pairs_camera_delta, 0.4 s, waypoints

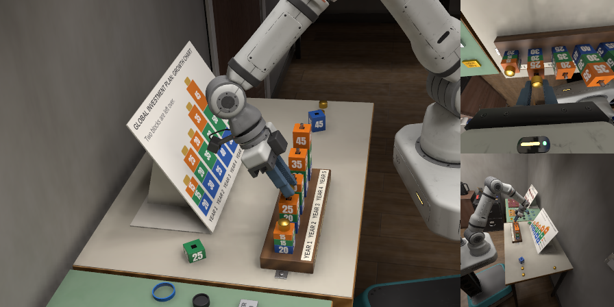R 115 64 1225, 56 76 34, 24 -54 81, 23. Base. Camera 861, -8 -84 -54

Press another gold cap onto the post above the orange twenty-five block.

position x=+1 y=+8 z=+5 grip=-23 | base forward=+0 left=+0 turn_left=+0.0
